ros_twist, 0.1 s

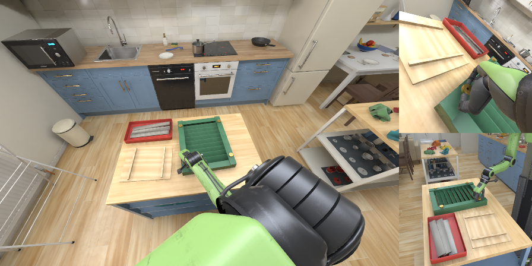R 466 -177 53, 0 0 -100, 100 -6 0, 13, tips 18 28 107, 18 66 108, 7 45 69, -10 42 63. Base. Head -35 52. Camera 112 -44 818, 51 -35 -79, -57 -82 0

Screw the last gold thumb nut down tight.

twist: {linear: {x: 0.000, y: 0.000, z: 0.000}, angular: {x: 0.00, y: 0.00, z: 0.00}}
gripper: {position: 0.015}
thumb: {thumb_x: -0.045, thumb_y: 0.009, thumb_z: 0.001}
index: {index_x: 0.046, index_y: -0.009, index_z: 0.000}
middle: {middle_x: 0.000, middle_y: 0.000, middle_z: 0.000}
ring: {ring_x: 0.000, ring_y: 0.000, ring_z: 0.000}
cmd_vel: {linear: {x: 0.000, y: 0.000}, angular: {z: 0.00}}
head: {pan: 0.00, tilt: 0.00}
